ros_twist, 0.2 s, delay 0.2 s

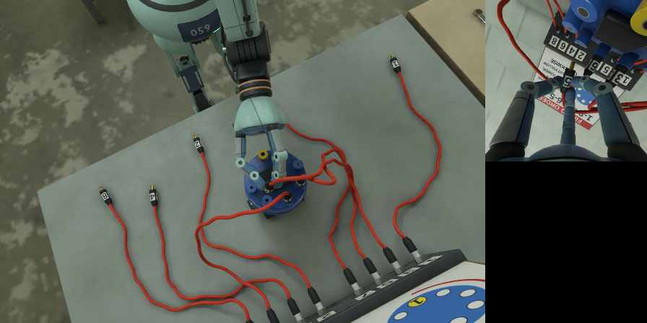R 607 -70 205, 90 -32 -29, 33 94 0, 14, tips 0 -13 147, 12 10 148, -9 14 147. Base. Camera 762 -129 784, -34 5 -94, 44 89 -11

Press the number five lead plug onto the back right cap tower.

twist: {linear: {x: 0.000, y: 0.000, z: 0.000}, angular: {x: -0.01, y: -0.03, z: -0.03}}
gripper: {position: 0.000}
thumb: {thumb_x: 0.000, thumb_y: 0.000, thumb_z: 0.000}
index: {index_x: 0.000, index_y: 0.000, index_z: 0.000}
middle: {middle_x: 0.000, middle_y: 0.000, middle_z: 0.000}
cmd_vel: {linear: {x: 0.000, y: 0.000}, angular: {z: 0.00}}
